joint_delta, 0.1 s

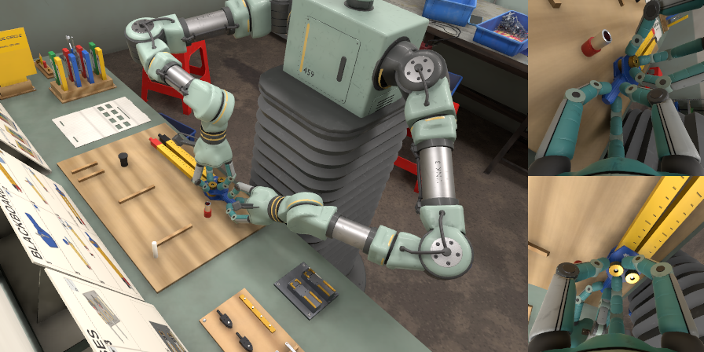R joints 80 25 -98 119 -135 102 61, 383 -65 849, 0 0 -100, -100 -6 0, 23, tips 0 -19 145, 17 8 145, -17 11 146. L joints 43 47 -78 120 -115 32 -34, 363 3 830, 9 -86 -50, 4 -49 87, 14, tips 0 15 147, 14 -8 147, -13 -7 147. Torso joints 360. Base. Camera 855 556 1586, -54 -51 -67, -74 66 10

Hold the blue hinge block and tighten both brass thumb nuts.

R525496469500526462346503t500498501i501502501m499500501 L499500499497500501500514t500500500i460502473m542498472 B500500500
